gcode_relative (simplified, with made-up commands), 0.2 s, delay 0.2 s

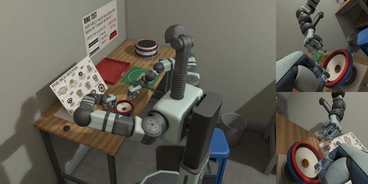R 421 -109 125, 14 26 -96, 52 80 29, 0, tips 18 37 67, 14 40 105, 5 36 62, -9 34 56. L 457 10 132, -5 -32 -95, 14 94 -32, 0, tips 18 -37 68, 15 -38 104, 5 -37 63, -9 -34 55. Base. Camera -297 824 1089, 46 -65 -61, -81 -58 1

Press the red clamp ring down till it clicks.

T1 G91 G1 X3.0 Y-6.9 Z0.5 A0.8 B-1.1 C7.4 S0.0
T2 G91 G1 X-0.1 Y-0.4 Z-0.3 A0.1 B0.1 C-0.4 S0.0
